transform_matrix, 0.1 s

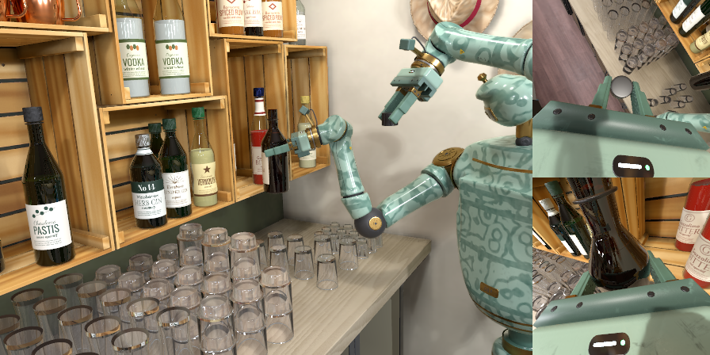R 580 -434 416, 88 -41 -24, -42 -91 1, 78. L 453 -11 530, 68 -6 -74, -8 -100 1, 33. Camera 1080 865 630, -34 -92 -21, -93 36 -6
right matrix: 0.224 -0.417 0.881 0.580 -0.087 -0.909 -0.409 -0.434 0.971 0.015 -0.239 0.416; gripper: 0.078
left matrix: 0.733 -0.085 0.675 0.453 -0.058 -0.996 -0.062 -0.011 0.678 0.006 -0.735 0.530; gripper: 0.033

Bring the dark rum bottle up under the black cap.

right matrix: 0.223 -0.345 0.912 0.562 -0.064 -0.938 -0.339 -0.378 0.973 0.017 -0.232 0.411; gripper: 0.068
left matrix: 0.732 -0.085 0.676 0.452 -0.058 -0.996 -0.063 -0.011 0.679 0.007 -0.734 0.530; gripper: 0.027
